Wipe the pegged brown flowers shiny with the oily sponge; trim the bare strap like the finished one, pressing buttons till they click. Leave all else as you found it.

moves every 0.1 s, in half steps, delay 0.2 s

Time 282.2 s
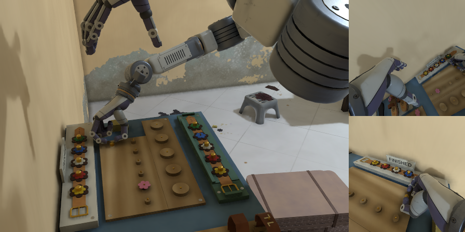C529 R454637455512587452406495467009t517530606i518565607m507543572r490540564l479539558e540580529 L477549405500600500599500514096t515512623i521394624m504394625r487393622l472396602e540531341

R501490494545462524500r500500501
R501492496541466519500
R503494496532472513500
R500496498525478508500
R500496498517486505500
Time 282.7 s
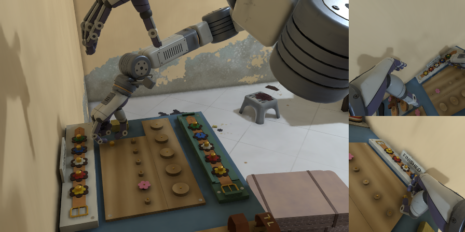C529 R454635455502599490422495437011t518528607i518566608m507543574r490540566l478539559e534572526 L477549405500600500599500514096t515512623i521394624m504394625r487393622l472396602e540531341

R500496500512492504500
R500496500506496503500
R500498500502498500500
R500498502
hold
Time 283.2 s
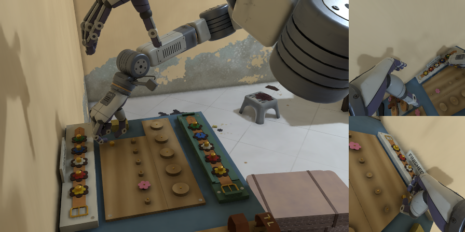C529 R454634456500600500427499431011t518528607i518566608m507543574r490540566l478539559e532571525 L477549405500600500599500514096t515512623i521394624m504394625r487393622l472396602e540531341

hold
hold
R500508500
R500516502502500500500
R500522502
R500520502
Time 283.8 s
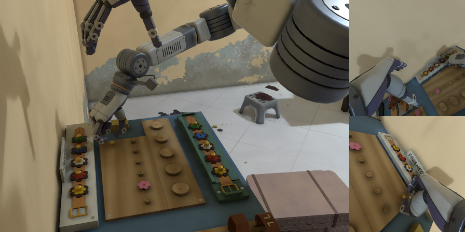C529 R454635456500600500427500431011t518528607i518566608m507543574r490540566l478539559e533571525 L477549405500600500599500514096t515512623i521394624m504394625r487393622l472396602e540531341

R500516502
R500512500
hold
hold
R498500500
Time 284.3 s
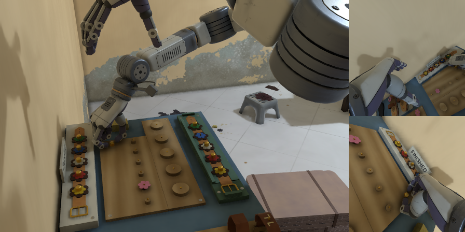C529 R454639456500600500427500431011t518528607i518566608m507543574r490540566l478539559e533573524 L477549405500600500599500514096t515512623i521394624m504394625r487393622l472396602e540531341

hold
R500500500
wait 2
Rt500505500i501495500
hold
Ri500495500
Rt500502500i500495500
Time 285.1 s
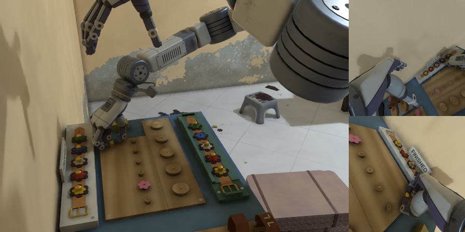C529 R454639456500600500427500431008t518530607i518564608m507543574r490540566l478539559e533573524 L477549405500600500599500514096t515512623i521394624m504394625r487393622l472396602e540531341

Rt500501500i500495500
Rt500498500i501495500
Rt500499499i500499499
Rt500503498i500498498m500500498r500500498l501500498
Ri500499498m500500497r500500497
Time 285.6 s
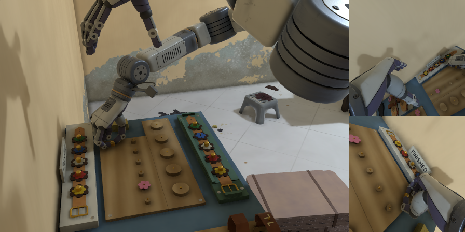C529 R454639456500600500427500431004t518531607i519557608m507543574r490540566l478539559e533573524 L477549405500600500599500514096t515512623i521394624m504394625r487393622l472396602e540531341

Rt501505498i501497499m500500497l501500497
Rm500500497r500500497
Rt500503499m500500497r500500497l500500498
Ri500496498m500500497l500500498
Rm500500497r500500497l500501498
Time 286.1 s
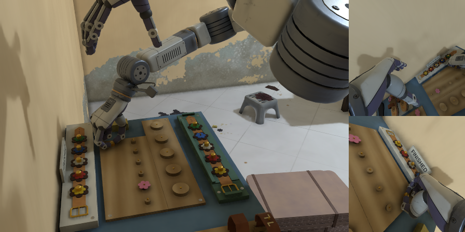C529 R454639456500600500427500431001t518534606i519558608m507543569r490540562l479539556e533573524 L477549405500600500599500514096t515512623i521394624m504394625r487393622l472396602e540531341

R500496500
R500488500m500500497r500501498l500501498
R504480501
R512476502500498500500
R530478505500494500500m500501499r500501499l500501499
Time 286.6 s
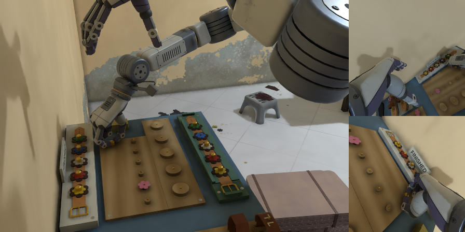C529 R454638456500600500427500431001t518534606i518557608m507543566r490540559l479540553e533572524 L477549405500600500599500514096t515512623i521394624m504394625r487393622l472396602e540531341

R550482506500490500500
R572490508500488500500e528490551
R585496510498486500500e535488559
R595498512498484498500
R601498513500484498500
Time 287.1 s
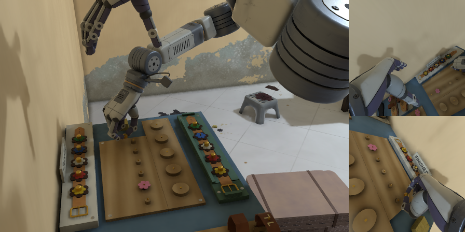C529 R465633458499600500432500426002t518534606i518557608m507544564r490542558l478541552e537570532 L477549405500600500599500514096t515512623i521394624m504394625r487393622l472396602e540531341

R604498511500484498500
R604498511500484500500
R604498511500484498500
R601498513500484498500
R591498511498484498500
